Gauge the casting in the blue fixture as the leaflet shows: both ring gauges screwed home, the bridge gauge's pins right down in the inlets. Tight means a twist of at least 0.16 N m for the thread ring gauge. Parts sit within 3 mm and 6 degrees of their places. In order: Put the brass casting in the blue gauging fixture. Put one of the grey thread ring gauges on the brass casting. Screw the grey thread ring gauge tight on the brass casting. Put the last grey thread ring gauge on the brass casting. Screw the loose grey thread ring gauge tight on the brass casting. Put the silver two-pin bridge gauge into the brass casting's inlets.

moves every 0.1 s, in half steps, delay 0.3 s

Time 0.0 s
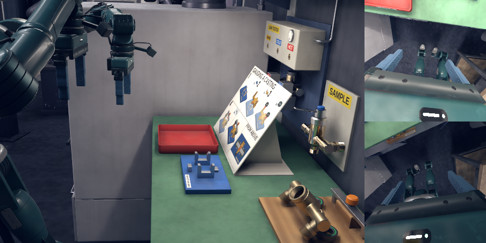C520 R440563455499600500497500400110e433541388 L458585525500600499497499400110e431532595

hold
B502499504
B507496514
B514492528
B521489541
B528487553
B533484562
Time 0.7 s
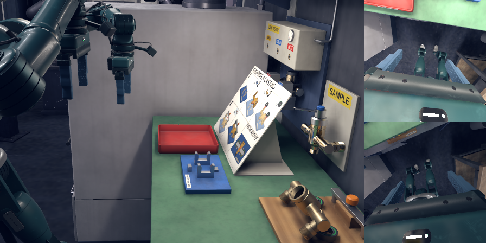C520 R443563456499600500500500400110e436541389 L458585526500600499499499400110e431532596

B537482570
B538482573
B539482574
B538482573
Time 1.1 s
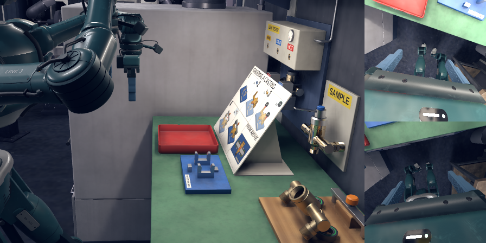C520 R460563464499600500516500401110e461541395 L464585536500600499516499401110e425532600

B537483570
B533485563
B528487554
B522489544
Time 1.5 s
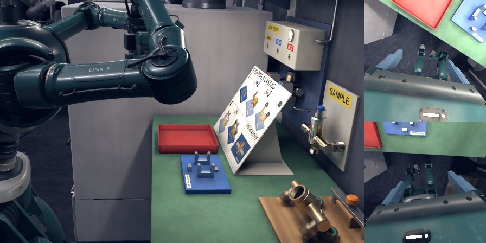C520 R480563479499600500538500407110e497541412 L468585550500600500538499407110e416532604

B515492530
B508495516
hold
hold
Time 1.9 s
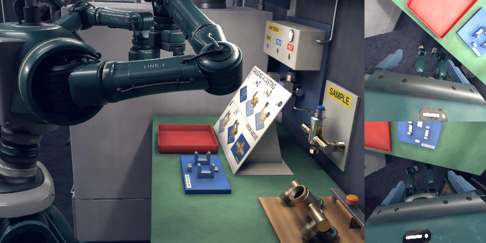C520 R492563492499600499551500414110e520541430 L469585560500600500551499414110e409532605

hold
hold
hold
E498500
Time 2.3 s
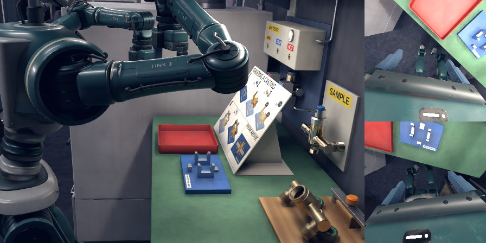C520 R493563493499600499553500415110e524541434 L469585561501600500553499415110e408532605

E482501
E453501
E419502
E391503
